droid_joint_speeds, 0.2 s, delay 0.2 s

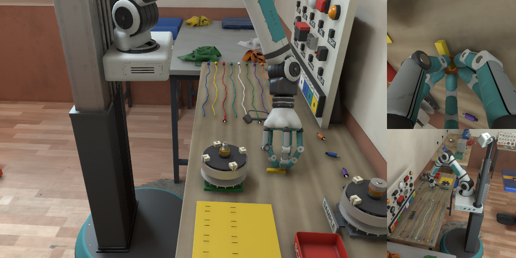R joints 28 42 110 -64 31 15, 483 -357 23, -4 -50 -86, 97 20 -16, 19, tips 0 -16 147, 17 -5 147, 11 14 147, -11 15 147, -18 -6 147. Torso joints 729. Base. Camera 234 -1089 565, 1 86 -51, 100 -1 0

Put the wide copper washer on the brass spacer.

[0.00, -0.05, 0.02, 0.04, 0.01, -0.05, 0.98, 0.000, 0.000, 0.000, 0.000, 0.000, 0.000, 0.000, 0.000, 0.000, 0.000, 0.000, 0.000, 0.000, 0.000, 0.000, 0.000, 0.000, 0.000, 0.00]
